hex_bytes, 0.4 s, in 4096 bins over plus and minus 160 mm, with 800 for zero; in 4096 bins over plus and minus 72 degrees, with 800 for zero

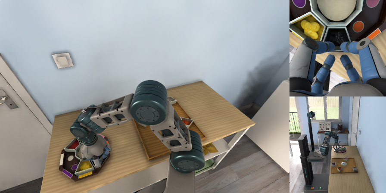R -229 661 304, 0 100 1, 95 0 32, 25, tips 0 -22 157, 22 0 157, 0 22 157, -22 0 157. Base. Camera 723, 0 65 76, 100 0 0

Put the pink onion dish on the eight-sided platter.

A13BDD6ED80480578CD938008107FF800800800800800800800800800800800800
